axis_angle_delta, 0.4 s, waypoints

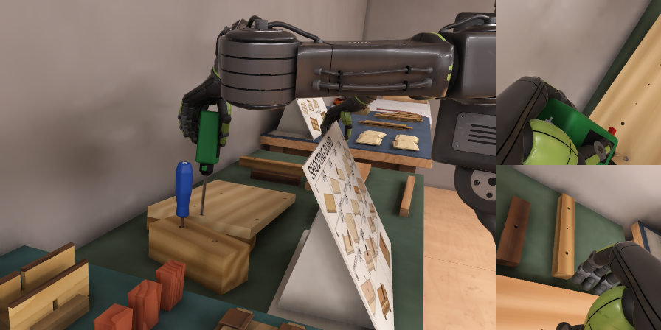R 427 -405 144, 0 -1 -100, 98 -21 0, 47, tips 15 15 125, 21 78 125, 4 78 125, -12 79 122, -27 80 109. L 525 157 213, -2 8 -100, -95 30 4, 28, tips 35 -26 122, 15 -73 125, 2 -65 124, -12 -57 119, -28 -65 110. Base. Camera 23 909 408, 46 -85 -26, -87 -49 7

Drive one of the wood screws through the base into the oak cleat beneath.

right position: 0.1 0.0 0.0; rotation: -0.68 0.74 0.00 0.1; gripper: 4.8; thumb: 0.0 -0.1 0.0; index: 0.0 0.0 0.0; middle: 0.0 0.0 0.0; ring: 0.0 0.0 0.0; little: 0.0 0.0 0.0
left position: -0.5 0.3 -1.7; rotation: 0.19 0.96 -0.22 2.1; gripper: 1.3; thumb: -1.2 -4.3 -2.0; index: 0.5 3.3 -1.1; middle: 0.2 1.2 -0.4; ring: 0.0 0.1 0.0
base: 0.0 0.0 0.0
